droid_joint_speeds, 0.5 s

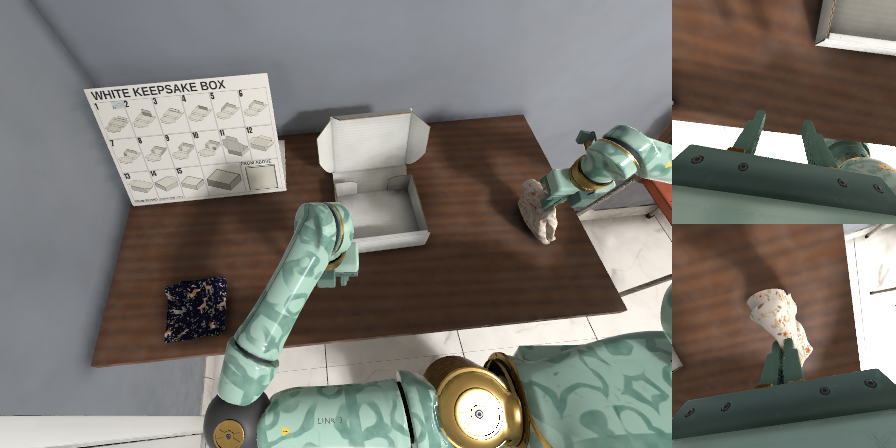R joints 114 23 -79 104 -135 123 34, 540 -64 117, 17 0 -99, 5 -100 1, 3. L joints 128 99 -85 129 -133 142 -24, 360 436 125, 0 0 -100, 0 -100 0, 50. Torso joints 139. Base. Camera 121 408 764, 50 2 -87, -1 -100 -2

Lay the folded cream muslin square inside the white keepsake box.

[0.18, -0.15, 0.03, -0.16, 0.09, 0.10, -0.05, 0.97, 0.00, 0.00, 0.00, 0.00, 0.00, 0.00, 0.00, 0.55, 0.000, 0.000, 0.000, 0.000]
